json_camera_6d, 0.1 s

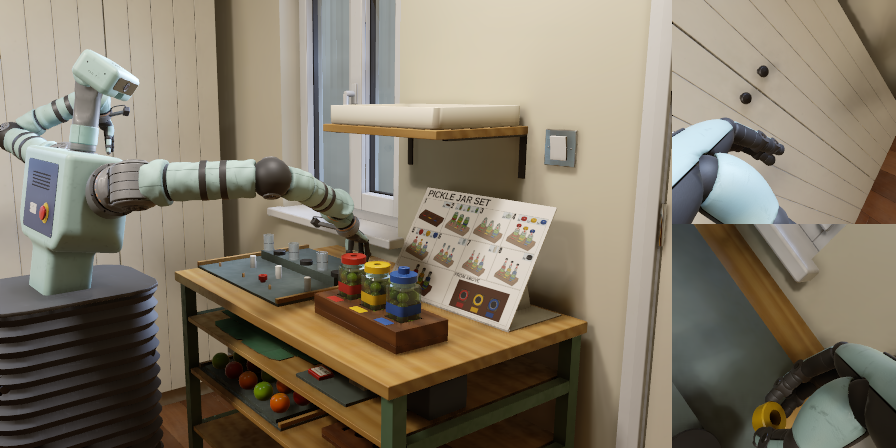R 59 112 1854, 1 98 19, 68 -14 72, 17, tips 13 23 104, 20 53 105, 5 53 105. L -724 -235 2161, 1 98 19, 26 18 -95, 81, tips 13 10 103, 18 -89 104, 3 -90 105. Base. Camera 525, -1 -98 -19
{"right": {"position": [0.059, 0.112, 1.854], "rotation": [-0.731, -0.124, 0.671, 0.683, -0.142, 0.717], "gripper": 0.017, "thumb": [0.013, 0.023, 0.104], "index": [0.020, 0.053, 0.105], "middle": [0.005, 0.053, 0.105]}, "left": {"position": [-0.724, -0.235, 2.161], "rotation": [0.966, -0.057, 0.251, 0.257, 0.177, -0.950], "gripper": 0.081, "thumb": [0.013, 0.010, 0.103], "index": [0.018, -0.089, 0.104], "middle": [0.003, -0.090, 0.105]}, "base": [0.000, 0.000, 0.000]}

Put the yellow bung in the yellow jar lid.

{"right": {"position": [0.060, 0.074, 1.829], "rotation": [-0.675, -0.135, 0.725, 0.738, -0.130, 0.662], "gripper": 0.002, "thumb": [0.014, 0.038, 0.099], "index": [0.019, 0.045, 0.103], "middle": [0.005, 0.046, 0.103]}, "left": {"position": [-0.724, -0.235, 2.161], "rotation": [0.966, -0.057, 0.251, 0.257, 0.178, -0.950], "gripper": 0.081, "thumb": [0.013, 0.010, 0.103], "index": [0.018, -0.089, 0.104], "middle": [0.003, -0.090, 0.105]}, "base": [0.000, 0.000, 0.000]}
